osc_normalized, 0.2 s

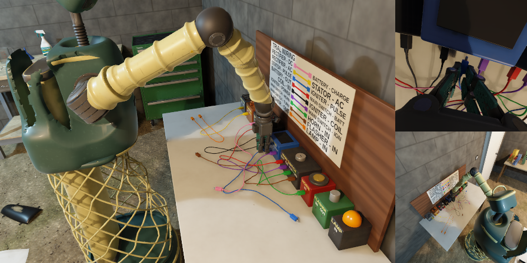R 754 -155 61, 0 1 -100, 2 -100 -1, 13. Base. Camera 355 -1246 850, 8 86 -51, 99 -14 -9

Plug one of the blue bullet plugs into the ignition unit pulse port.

[0.005, -0.003, -0.001, 0.000, 0.000, 0.000, 1.00, 0.000, 0.000, 0.000]
